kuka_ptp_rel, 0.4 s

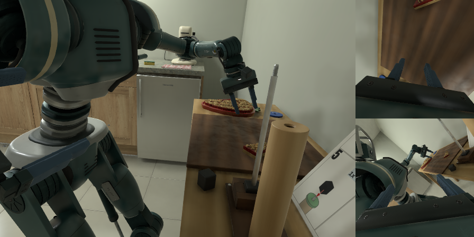R joints -32 24 60 129 -35 103 -21, 181 -292 221, 17 98 0, 79 -14 -60, 110. L joints 59 69 -63 127 -121 85 -23, 435 292 93, 39 7 -92, -90 -19 -39, 51. Torso joints 404. Base. Camera 397 -499 314, -23 91 -34, 96 26 5

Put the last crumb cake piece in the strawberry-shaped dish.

L: PTP_REL {A1 3.56, A2 -8.74, A3 -1.61, A4 -4.71, A5 3.19, A6 4.06, A7 -12.99}
